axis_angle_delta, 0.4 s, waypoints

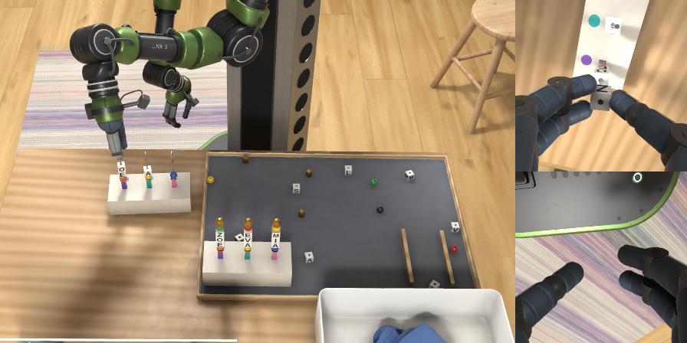R 73 -199 505, 0 0 -100, 100 0 0, 27, tips 0 -23 145, 12 22 147, -12 22 147. L 592 142 990, -7 2 -100, 64 77 -3, 10, tips 0 14 145, 12 -12 147, -12 -14 146. Base. Camera 1283 1043 2102, -54 -42 -73, -63 78 2

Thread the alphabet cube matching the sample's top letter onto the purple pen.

right position: 0.0 0.0 0.0; rotation: -0.98 -0.16 -0.07 0.1; gripper: 2.7; thumb: 0.0 0.0 0.0; index: 0.0 0.0 0.0; middle: 0.0 0.0 0.0
left position: 0.0 0.0 -2.5; rotation: 0.20 -0.96 0.17 0.1; gripper: 0.0; thumb: 0.0 -0.8 -0.3; index: 0.0 0.8 -0.3; middle: 0.0 0.6 -0.2
base: 0.0 0.0 0.0
